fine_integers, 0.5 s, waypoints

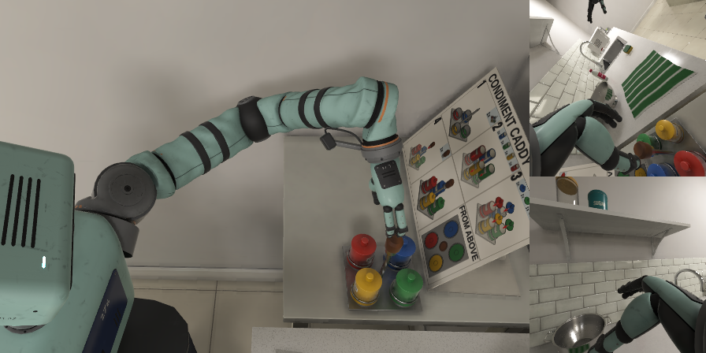R 461 -207 347, 68 53 -51, 72 -58 37, 81, tips 13 -10 103, 18 89 104, 3 89 105. L 530 261 238, 16 6 -99, -36 93 0, 55, tips 13 -5 104, 20 -73 105, 5 -73 105. Base. Camera 387 -188 874, -9 63 -77, 99 13 -2
46081,-20662,34689,-22508,-13813,-14973,8060,1262,-1025,10333,1783,8897,10428,339,8946,10526,52996,26116,23790,-5416,29230,496,5517,1279,-518,10449,2009,-7310,10531,522,-7281,10503,0,0,0

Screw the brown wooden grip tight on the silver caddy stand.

done
